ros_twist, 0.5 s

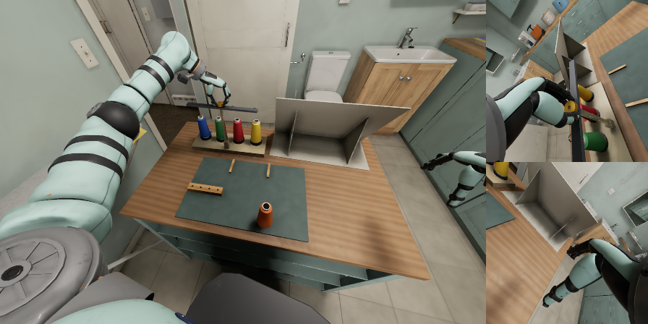R 488 -291 233, 0 0 -100, 99 15 0, 81, tips 13 -10 103, 18 89 104, 3 90 105. L 642 333 253, 0 0 -100, -55 84 0, 19, tips 14 -24 104, 20 -55 105, 6 -56 105. Base. Camera 143 31 557, 61 27 -74, 36 -93 -5

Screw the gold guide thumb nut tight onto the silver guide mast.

right_twist: {linear: {x: 0.000, y: -0.001, z: 0.000}, angular: {x: 0.00, y: 0.00, z: 0.00}}
right_gripper: {position: 0.081}
right_thumb: {thumb_x: 0.000, thumb_y: 0.000, thumb_z: 0.000}
right_index: {index_x: 0.000, index_y: 0.000, index_z: 0.000}
right_middle: {middle_x: 0.000, middle_y: 0.000, middle_z: 0.000}
left_twist: {linear: {x: 0.001, y: -0.001, z: 0.001}, angular: {x: 0.00, y: 0.00, z: -0.24}}
left_gripper: {position: 0.027}
left_thumb: {thumb_x: 0.001, thumb_y: 0.017, thumb_z: 0.002}
left_index: {index_x: 0.000, index_y: -0.012, index_z: 0.001}
left_middle: {middle_x: 0.000, middle_y: -0.014, middle_z: 0.002}
cmd_vel: {linear: {x: 0.000, y: 0.000}, angular: {z: 0.000}}
